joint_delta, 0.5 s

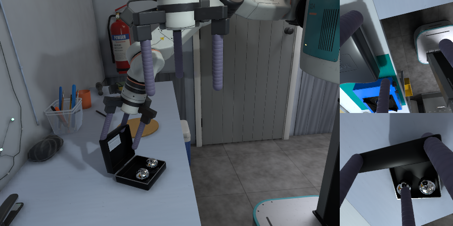R joints 103 -18 44 44 99 62 -141, 785 151 121, 40 0 -92, 3 -100 1, 90. L joints 153 -4 -21 93 35 -74 -3, 610 368 338, 0 0 -100, 0 -100 0, 116. Torso joints 760. Camera 644 812 465, -1 -92 -39, -100 4 -7

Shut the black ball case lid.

R512491514551500518535500
